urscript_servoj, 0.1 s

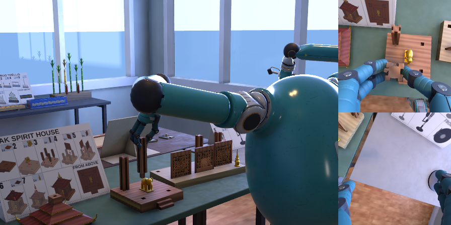R joints 71 111 -41 125 -84 84 -81, 391 -412 327, 35 -16 -92, 45 -84 31, 126, tips 0 -75 146, 12 74 147, -12 74 147. L joints 36 103 -16 133 -95 75 -34, 397 357 246, 40 5 -91, 7 -100 -2, 20, tips 0 18 145, 12 -19 147, -12 -19 146. Torso joints 472. Camera -866 1233 638, 77 -61 -18, -62 -78 -1
servoj([1.2320, 1.9426, -0.7186, 2.1836, -1.4601, 1.4582, -1.4150]) # right
rq_move(0) # right
set_thumb([0.000, -0.075, 0.146]) # right
set_index([0.012, 0.074, 0.147]) # right
set_middle([-0.012, 0.074, 0.147]) # right
servoj([0.6357, 1.7895, -0.2709, 2.3211, -1.6625, 1.3055, -0.5977]) # left
rq_move(215) # left
set_thumb([0.000, 0.018, 0.145]) # left
set_index([0.012, -0.019, 0.147]) # left
set_middle([-0.012, -0.019, 0.146]) # left
set_torso([0.472])

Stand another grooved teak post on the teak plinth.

servoj([1.2292, 1.9312, -0.7206, 2.1811, -1.4680, 1.4644, -1.4108]) # right
servoj([0.5200, 1.8058, -0.2999, 2.3542, -1.7495, 1.2068, -0.5680]) # left
rq_move(245) # left
set_thumb([0.000, 0.006, 0.140]) # left
set_index([0.012, -0.008, 0.144]) # left
set_middle([-0.012, -0.010, 0.143]) # left
set_torso([0.473])
